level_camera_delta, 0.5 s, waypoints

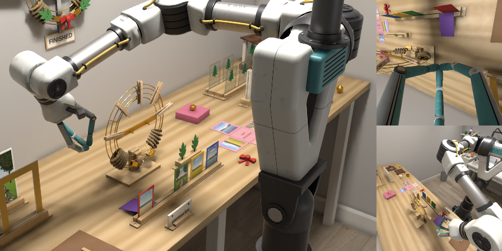R -252 727 1304, 30 86 41, -84 45 -32, 0, tips 0 -5 199, 5 4 200, -5 4 200. Base. Camera 938, 1 46 89, 100 -2 0

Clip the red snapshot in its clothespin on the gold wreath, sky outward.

R641564458485502513531t500484500i513507500m487508500 B500500500
